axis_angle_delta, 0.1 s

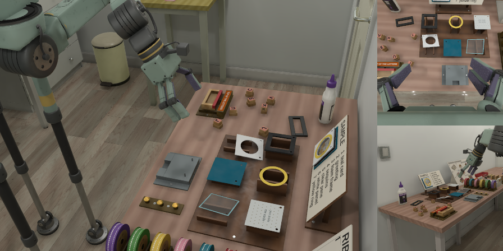R 630 45 860, 54 0 -84, 0 -100 0, 120. Base. Camera 906 -689 1391, -29 74 -61, 95 31 -7

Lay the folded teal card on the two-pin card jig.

position: 0.1 -0.1 -0.1; rotation: -0.04 1.00 0.02 1.1
